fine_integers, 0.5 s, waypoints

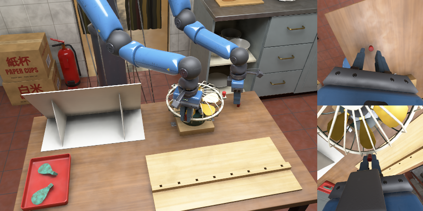R 609 -76 149, -1 0 -100, 84 54 0, 13. L 583 266 43, 10 8 -99, 60 -80 0, 32. Base. Camera 1167 -622 901, -60 45 -67, 61 80 -1
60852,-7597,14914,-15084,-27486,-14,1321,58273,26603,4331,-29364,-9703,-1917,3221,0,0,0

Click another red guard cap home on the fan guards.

60887,-7594,15272,-15095,-27483,-46,2821,58505,26595,2839,-29365,-9714,-1947,3221,-2,-14,-1
